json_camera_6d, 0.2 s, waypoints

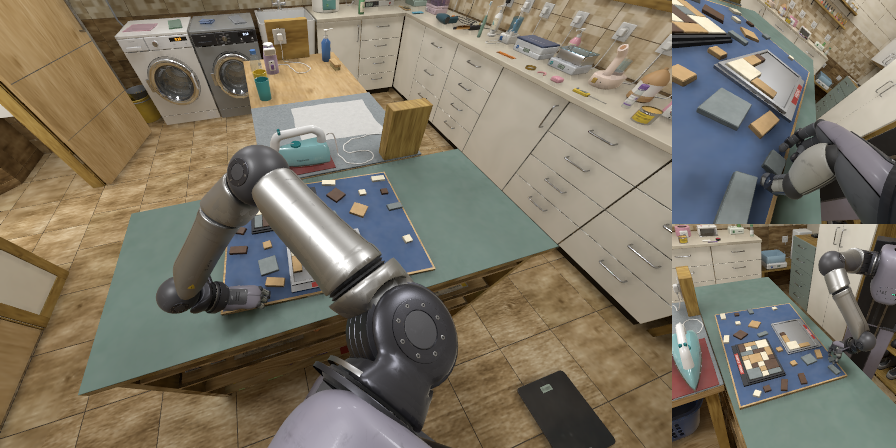R -207 194 621, -1 43 90, 100 -6 4, 22, tips 13 15 104, 13 63 105, 6 37 62, -8 34 56. Base. Head -57 52. Camera 634, 0 -61 -79
{"arm": {"position": [-0.207, 0.194, 0.621], "rotation": [-0.071, -0.899, 0.432, 0.997, -0.059, 0.043], "gripper": 0.022, "thumb": [0.013, 0.015, 0.104], "index": [0.013, 0.063, 0.105], "middle": [0.006, 0.037, 0.062], "ring": [-0.008, 0.034, 0.056]}, "base": [0.000, 0.000, 0.000], "head": [-0.990, 0.910]}

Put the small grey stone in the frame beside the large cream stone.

{"arm": {"position": [-0.207, 0.194, 0.622], "rotation": [-0.072, -0.899, 0.432, 0.997, -0.059, 0.042], "gripper": 0.015, "thumb": [0.013, 0.023, 0.104], "index": [0.013, 0.056, 0.105], "middle": [0.006, 0.037, 0.062], "ring": [-0.008, 0.034, 0.056]}, "base": [0.000, 0.000, 0.000], "head": [-0.990, 0.910]}
